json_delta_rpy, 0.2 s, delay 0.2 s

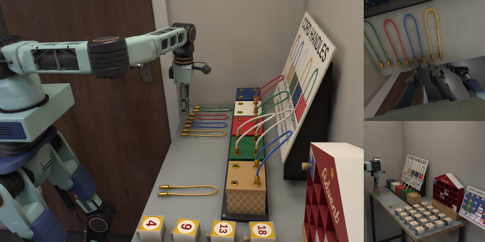R 478 244 70, -8 -1 -100, 5 -100 0, 20. Base. Camera 725 -816 584, -22 86 -45, 98 19 -11

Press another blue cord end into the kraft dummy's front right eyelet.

{"arm": {"position": {"x": 4.4, "y": -0.3, "z": -8.1}, "rotation": {"roll": 0.3, "pitch": -0.4, "yaw": -0.7}}}
